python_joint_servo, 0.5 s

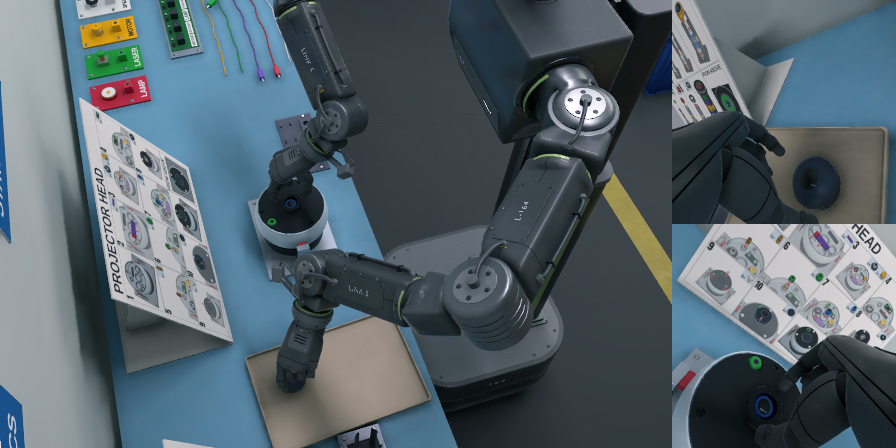R joints 99 12 -122 114 48 -74 123, 462 4 119, 2 1 -100, 99 -11 2, 24, tips 12 13 104, 13 62 105, 5 37 54, -8 34 49, -18 35 44. L joints 85 48 -118 100 43 -75 120, 535 302 53, 0 0 -100, -64 -77 0, 41, tips 12 -3 105, 13 -76 105, 5 -37 62, -8 -33 56, -18 -33 50. Torso joints 754. Base. Camera 598 774 1202, -15 -53 -83, -96 28 0
right.servo_j([1.734, 0.214, -2.135, 1.992, 0.835, -1.297, 2.143])
right.gripper.move(0.024)
right.move_thumb(0.012, 0.013, 0.104)
right.move_index(0.013, 0.062, 0.105)
right.move_middle(0.005, 0.037, 0.054)
right.move_ring(-0.008, 0.034, 0.049)
right.move_little(-0.018, 0.035, 0.044)
left.servo_j([1.486, 0.840, -2.053, 1.737, 0.756, -1.302, 2.099])
left.gripper.move(0.041)
left.move_thumb(0.012, -0.003, 0.105)
left.move_index(0.013, -0.076, 0.105)
left.move_middle(0.005, -0.037, 0.062)
left.move_ring(-0.008, -0.033, 0.056)
left.move_little(-0.018, -0.033, 0.050)
torso.move(0.754)
base.move(0.000, 0.000, 0.000)

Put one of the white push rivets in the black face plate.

right.servo_j([1.816, 0.662, -2.304, 2.343, 0.480, -0.907, 1.460])
right.gripper.move(0.011)
right.move_thumb(0.012, 0.023, 0.105)
right.move_index(0.012, 0.054, 0.105)
right.move_middle(0.005, 0.037, 0.062)
right.move_ring(-0.008, 0.033, 0.056)
right.move_little(-0.018, 0.033, 0.050)
left.servo_j([1.483, 0.838, -2.053, 1.734, 0.755, -1.300, 2.100])
left.move_index(0.012, -0.076, 0.105)
torso.move(0.755)
